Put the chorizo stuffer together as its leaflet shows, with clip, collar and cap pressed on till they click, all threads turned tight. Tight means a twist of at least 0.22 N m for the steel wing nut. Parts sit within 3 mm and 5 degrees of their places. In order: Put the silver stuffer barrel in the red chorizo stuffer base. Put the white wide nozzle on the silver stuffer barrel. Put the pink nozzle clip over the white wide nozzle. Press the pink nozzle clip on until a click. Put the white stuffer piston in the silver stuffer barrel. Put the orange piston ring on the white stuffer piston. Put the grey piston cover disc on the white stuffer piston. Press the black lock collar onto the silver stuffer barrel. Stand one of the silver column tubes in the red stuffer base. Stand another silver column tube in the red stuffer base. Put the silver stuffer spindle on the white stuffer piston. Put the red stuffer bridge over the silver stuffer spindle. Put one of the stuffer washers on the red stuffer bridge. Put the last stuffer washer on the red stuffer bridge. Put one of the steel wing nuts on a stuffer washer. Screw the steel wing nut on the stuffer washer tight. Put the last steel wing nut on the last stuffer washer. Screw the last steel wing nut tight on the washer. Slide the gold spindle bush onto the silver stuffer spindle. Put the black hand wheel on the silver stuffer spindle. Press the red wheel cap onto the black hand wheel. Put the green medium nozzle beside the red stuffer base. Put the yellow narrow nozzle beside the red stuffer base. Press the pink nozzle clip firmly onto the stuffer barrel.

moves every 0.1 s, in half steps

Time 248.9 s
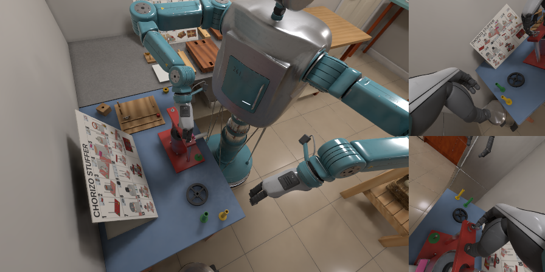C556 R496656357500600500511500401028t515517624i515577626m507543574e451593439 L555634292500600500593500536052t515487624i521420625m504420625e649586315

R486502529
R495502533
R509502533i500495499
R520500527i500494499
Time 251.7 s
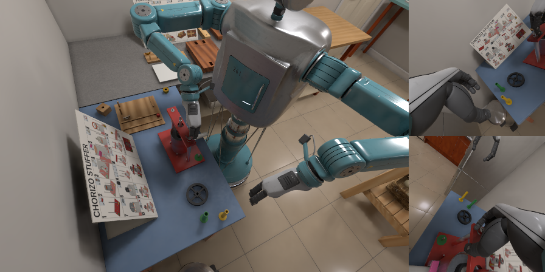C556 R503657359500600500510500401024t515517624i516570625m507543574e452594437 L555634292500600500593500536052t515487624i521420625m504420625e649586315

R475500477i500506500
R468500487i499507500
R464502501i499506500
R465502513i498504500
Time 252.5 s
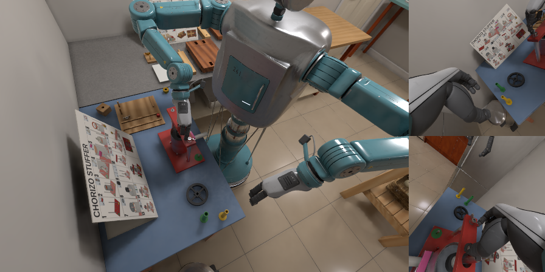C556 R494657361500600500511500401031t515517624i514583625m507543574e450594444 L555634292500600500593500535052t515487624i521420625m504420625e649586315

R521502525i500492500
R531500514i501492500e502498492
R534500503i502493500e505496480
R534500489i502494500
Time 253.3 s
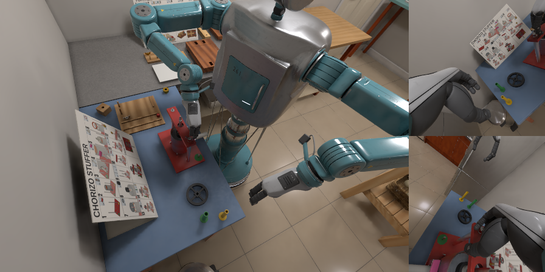C556 R503657359500600500510500401024t515517624i516570625m507543574e452595437 L555634292500600500593500536052t515487624i521420625m504420625e649586315

R479500475i500506501
R471500482i500507501
R465500495
R464502507i498504500
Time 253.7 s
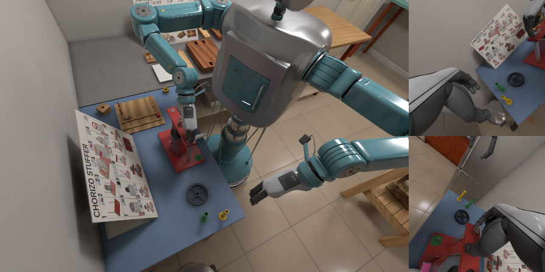C556 R499657356500600500511500401027t515517624i517576626m507543574e452594437 L555634292500600500593500536052t515487624i521420625m504420625e649586315

R467502520i498502500
R477502529
R493500534i498497499
R506500534i499495499
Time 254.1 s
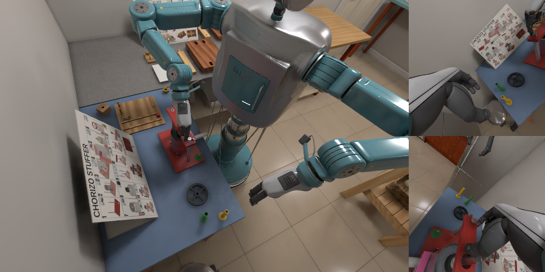C556 R494657361500600500511500401031t515517624i515582626m507543574e450594443 L555634292500600500593500535052t515487624i521420625m504420625e649586315

R518500528i500493499e498496510
R527500517i501493499
R532500506i501493500
R536502495
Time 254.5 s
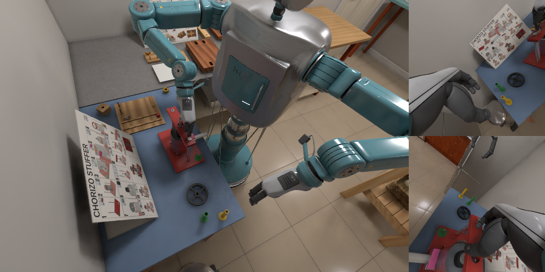C556 R498657364500600500510500401028t515517624i514576625m507543574e450594444 L555634292500600500593500535052t515487624i521420625m504420625e649586315

R532502484
R522502473i502499500
R509502467
R497502468i501502501
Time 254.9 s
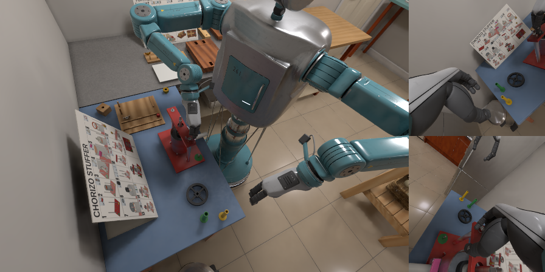C556 R503657360500600500510500401025t515517624i515571625m507543574e452595438 L555634292500600500593500536052t515487624i521420625m504420625e649586315

R484502473i500504501
R474502479i500505501
R468502489i500506500
R462500502i499505500
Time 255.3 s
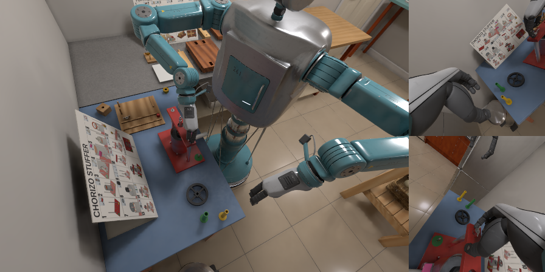C556 R499658356500600500511500401027t515517624i517575626m507543574e452595437 L555634292500600500593500536052t515487624i521420625m504420625e649586315

R464500512i498504500
R475500519e493492523
R487500523i498498500e494494522
R493500523i499495499e492494523
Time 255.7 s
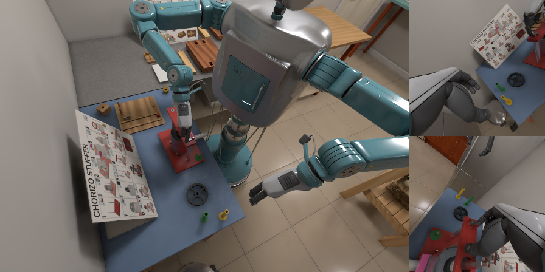C556 R495657359500600500511500401031t515517624i515583626m507543574e450594442 L555634292500600500593500535052t515487624i521420625m504420625e649585315

R497502521i499493499
Ri500490499
Ri500488499
Ri501487499
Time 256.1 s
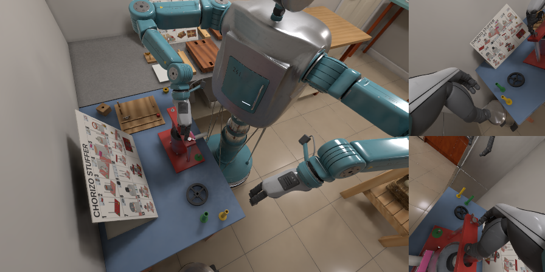C556 R494658361500600500511500401031t515517624i514584625m507543574e450594443 L555634292500600500593500536052t515487624i521420625m504420625e649586315

Ri501486499
Ri502486499
Rt501499500i502492500
R499498502t501505500i502498500
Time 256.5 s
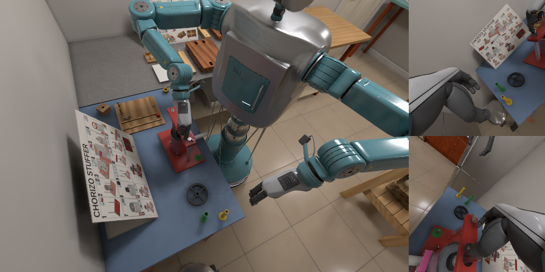C556 R494658361500600500511500401029t515517624i514579625m507543574e450594443 L555634292500600500593500536052t515487624i521420625m504420625e649586315

R495496496t500511500i501500500
R496484494t500511500
R498468495t500501500i500499500
R503470493500480500500t501506498i501487499m500500499
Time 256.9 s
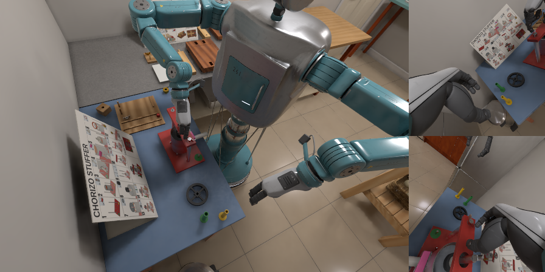C556 R494654360500600500511500401020t515527624i515580625m507543574e450592443 L555634292500600500593500535052t515487624i521420625m504420625e649586315

R509486486502450501500t502518494i503475495m500500497e505470489
R512496479500430500500t500502500i500498500m500500501e509480476
R514498475500422500500t499497502i499502502e510502469
R515502478500422500500t499494503i498503502e512522459
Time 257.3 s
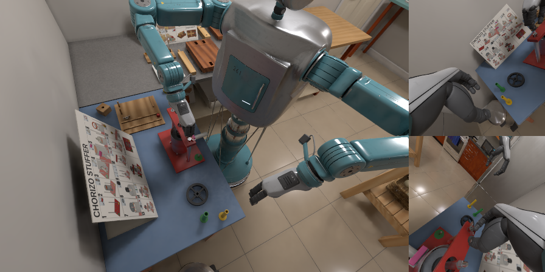C556 R496652356499600501552501415009t516532623i516569625m507543574e451589439 L555634292500600500593500535052t515487624i521420625m504420625e649585315

R516498479498418499500e518534453
R516498481499408497500i500495500e528544436
R512498484501400498500t500508498i501492498m500500499e541540422
R509502491500394500500t500499500i500500501m500501500e552528412
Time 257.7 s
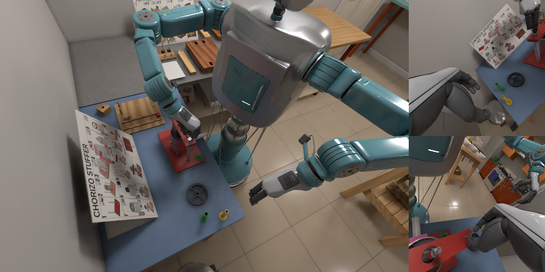C556 R499652352500600501593500463006t515532624i516563625m507543574e457597426 L555634292500600500593500536052t515487624i521420625m504420625e649586315

R504500495499394502500t500502500i500498500e561514416
R503500499500400500500t501509497i501490497m500500498
R500500500500414500500t500498501i500499500m499500500
R499500502499436502500
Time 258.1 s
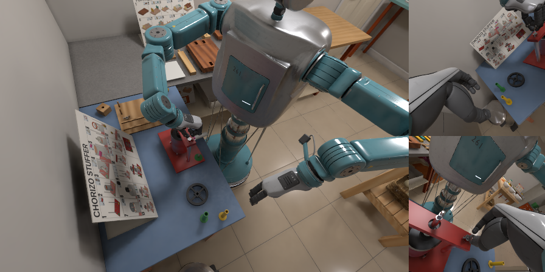C556 R500652352501600500597499526000t516538622i516557624m507544573e470599409 L555634292500600500593500536052t515487624i521420625m504420625e649586315

R497502501500460504500i499506502m500500501
R497500501501482503500
hold
hold
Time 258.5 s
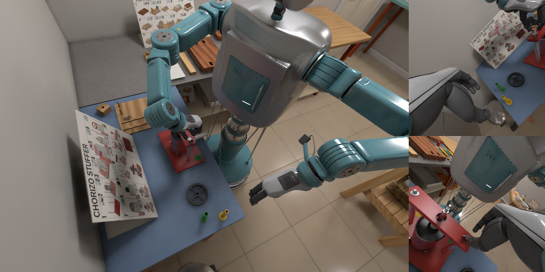C556 R499652352501600500587499549008t515531625i515563626m506544574e474599405 L555634292500600500593500535052t515487624i521420625m504420625e649586315

R500510500499500502500
R500520500498500504500e500500496
R500524500
R500520500
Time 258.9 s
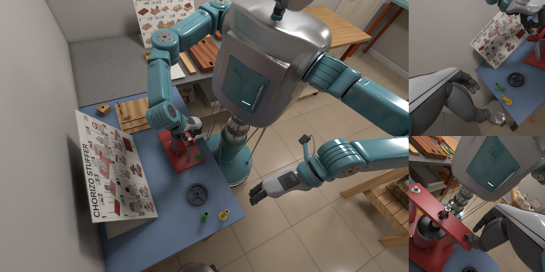C556 R499655352499600500587501549008t515531625i515563626m506544574e474599405 L555634292500600500593500536052t515487624i521420625m504420625e649586315

R500516500
R498510499500506500500
R498504499500532500500
R500502500500564500500
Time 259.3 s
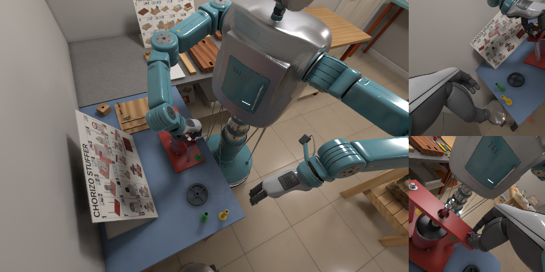C556 R499658352499600500591501541008t515531625i515563626m506544574e473601407 L555634292500600500593500536052t515487624i521420625m504420625e649586315

R500500500500580500500e440500562
R500500500501582498500
R500498500501584498500
R500498500498582499500e454486565
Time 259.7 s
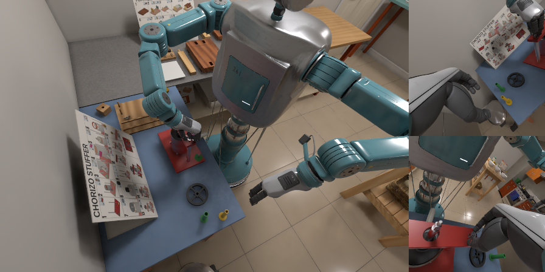C556 R499658352499600501599502483008t514530625i515563626m506544574e461601420 L555634292500600500593500535052t515487624i521420625m504420625e649586315

R498498499498572499500
R498498499498564499500
R498500499500560500500t503501499
R498500499500558500500t504501499e485464526
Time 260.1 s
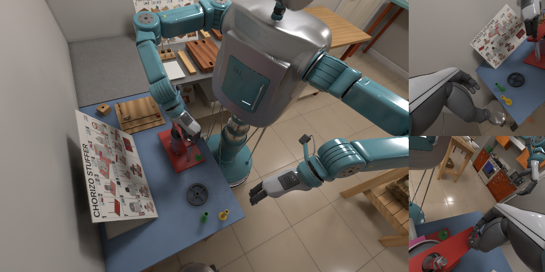C556 R499658352499600501579502439009t512530625i516563626m506544574e455596430 L555634292500600500593500535052t515487624i521420625m504420625e649586315

R498500499498558499500
R498498499498558499500t506501500i499500499
R496498498500558500500
R498500499501558498500t507502500i498500499e504462497
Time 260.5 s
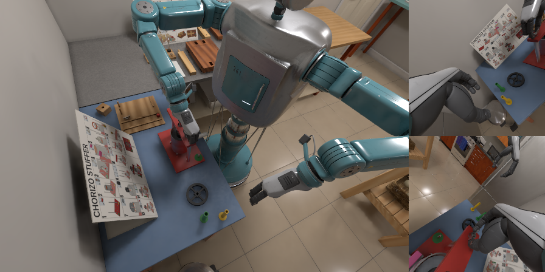C556 R499658352499600501549501413009t512529624i516564625m506544574e454588432 L555634292500600500593500536052t515487624i521420625m504420625e649586315

R498498499501558498500t505501500
R497498501500560500500t504506499i500496499m500500499
R496498498500560500500t505511498i501491498m500500497
R496498498500560500500t506515496i501487496
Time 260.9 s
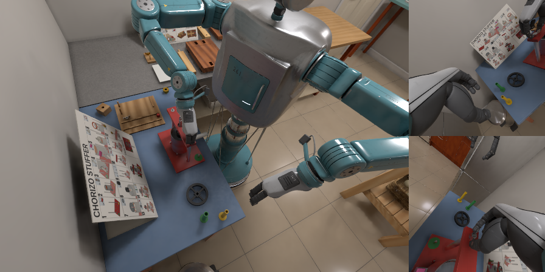C556 R500658352501600501511501401008t509530624i517563625m506544573e455587431 L555634292500600500593500535052t515487624i521420625m504420625e649586315

R496498498499560502500m500500497
R496498500499562502500t508511498i501489497m500500497
R494498499500562500500t509509498i500491497m500500497e517506468
R493498501502558501500t510508499i500493498m500500497
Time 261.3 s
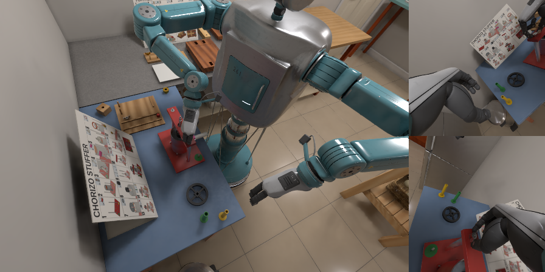C556 R500658351501600500470500405006t505532623i518561625m507544569e457590426 L555634292500600500593500536052t515487624i521420625m504420625e649586315

R495498502501538503500t510507499i499494498m500500497
R495498502501518503500t511506500i499495499m500500497
Rt511505500i498496499m500500497
Rm500501498
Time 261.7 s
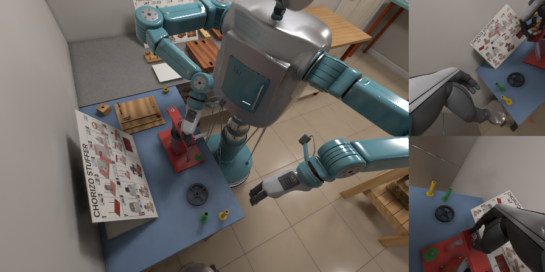C556 R500658351501600500456500410007t504531623i518562625m507544565e459590423 L555634292500600500593500536052t515487624i521420625m504420625e649586315

Rt511504500i498497499m500501500
R492498503502490501500t511503500i499498499m500500501
R494496504502466501500t511500501i499501500m500499505
R495486502502456501500t510496501i499505500m500499508
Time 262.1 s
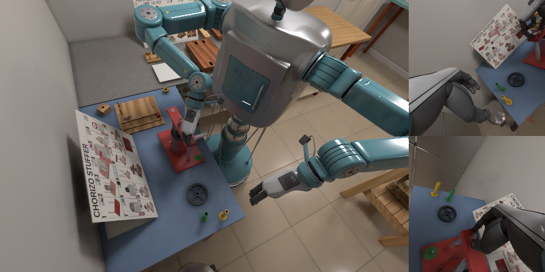C556 R500658351501600500467501406008t507531623i518562625m507544566e457590426 L555634292500600500593500535052t515487624i521420625m504420625e649586315

R496472500502462501500t508495501i498506500m500499508
R496462500500476500500t507495501i498505500m500500505e495468515
R497462501500490500500t506497501i498504500
R501466503t502499500i498501500
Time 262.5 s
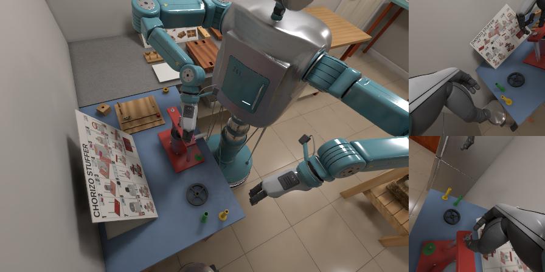C556 R499651352501600500485500401016t516525625i516569625m507543574e455585430 L555634292500600500593500535052t515487624i521420625m504420625e649586315

R502468501i499500500
R500476500t499501500i500499500
R500488500
hold
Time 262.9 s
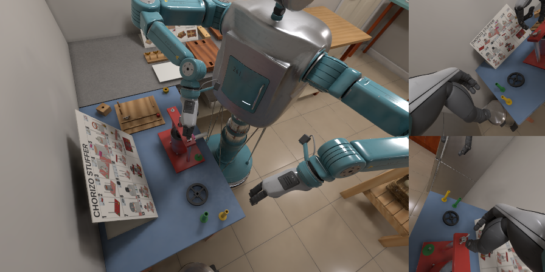C556 R499646352501600501485501401016t516525625i515569625m507543574e455582431 L555634292500600500593500536052t515487624i521420625m504420625e649586315

hold
hold
B499504500
B498514500
B496529500
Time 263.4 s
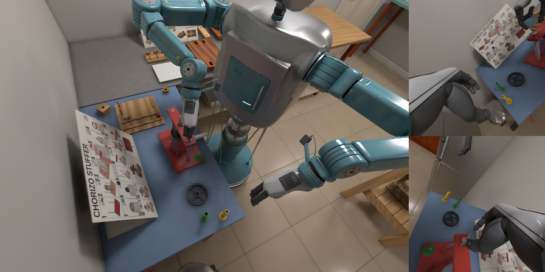C556 R500646351501600501485501401016t516525625i515569625m507543574e457582429 L556634291500600500593500535052t515487624i521420625m504420625e651586313

B494542499
B493552499
B492556499
B492555500
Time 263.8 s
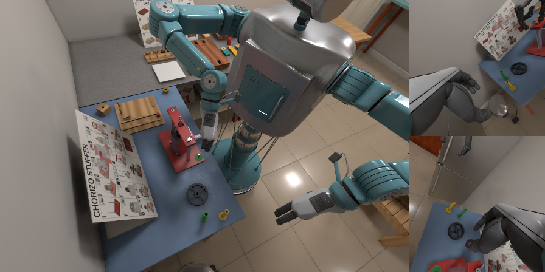C556 R518646338501600501485501401016t516525625i515569625m507543574e475582416 L574634278500600500594500535052t515487624i521420625m504420625e667586300

B493550500
B495540499
B496527499
B498512500
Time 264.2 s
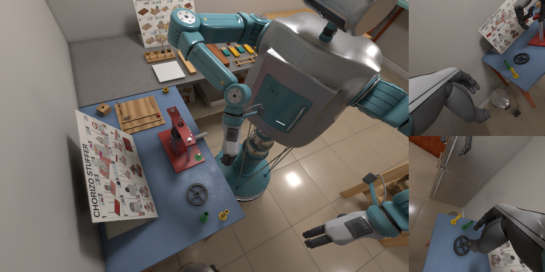C556 R533646326500600501485501401016t516525625i515569625m507543574e489582406 L589635266500600501594500535052t515487624i521420625m504420625e682586289

hold
hold
hold
hold
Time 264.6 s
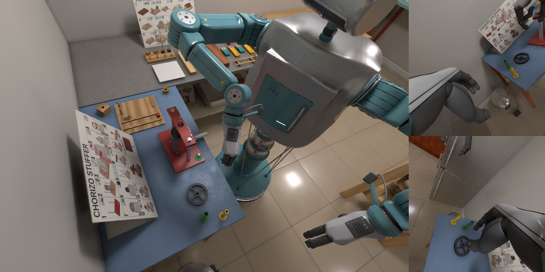C556 R533646327501600501485501401016t516525625i515569625m507543574e490582405 L588634267500600500594500535052t515487624i521420625m504420625e682586289

hold
hold
hold
hold
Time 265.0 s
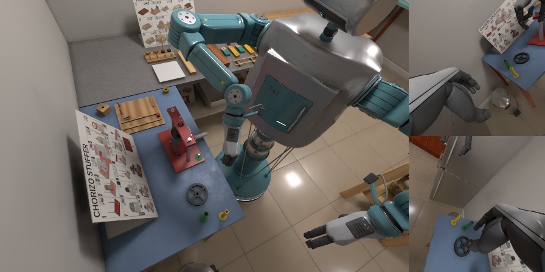C556 R533646326501600501485501401016t516525625i515569625m507543574e490582405 L589634267500600500594500535052t515487624i521420625m504420625e682586289

R473508505500504500500t500498500i500501500
R442516511500510500500t500493500i500507500
R415524518500514500500t500491500i500509500
R402528521500514500500
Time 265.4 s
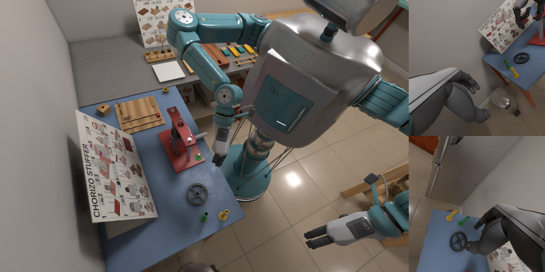C556 R523649328501600501479501402024t515520625i515575625m507543574e487584411 L589634267500600500594500535052t515487624i521420625m504420625e682586289

R396530520500516500500e481512555
R393530521500518500500
R391528520499518502500t500499500
R391530522499516502500
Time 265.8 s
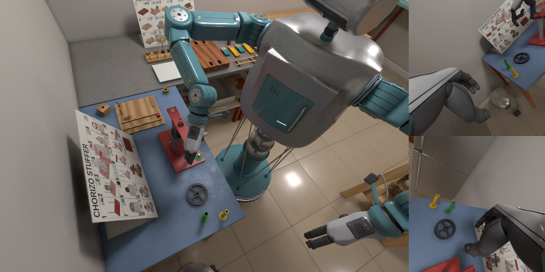C556 R500655333501600501467501406029t515516625i515578625m507543574e483588422 L589634267500600500594500535052t515487624i521420625m504420625e683586289

R393530521500516500500
R395530522500518500500e495510531
R395530526499518502500e496510522
R394530533499518502500e496512527
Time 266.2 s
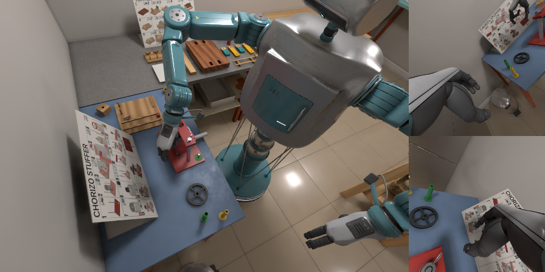C556 R478662338501600500456501410030t515516625i515578625m507543574e482590429 L589634267500600500594500535052t515487624i521420625m504420625e682586289

R401532542500518500500
R404532550500518500500
R410532560499518502500
R416532567499518502500
